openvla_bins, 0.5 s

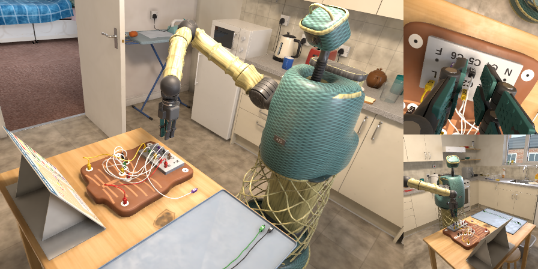R -158 -5 1303, -13 85 51, 73 43 -53, 21. Base. Camera 846, 12 -85 -51

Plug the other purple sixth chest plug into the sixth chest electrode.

157 163 93 180 158 89 53 128 128 128
